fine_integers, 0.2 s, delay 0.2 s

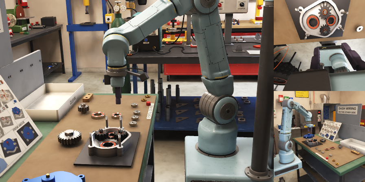R 413 162 196, 1 0 -100, 13 -99 0, 53. Base. Camera 203 1221 563, 13 -95 -30, -99 -13 -3
41281,16169,19650,31342,2104,163,5347,0,0,0

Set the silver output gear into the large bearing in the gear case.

44940,16091,22986,31348,1967,175,4646,0,-16,0
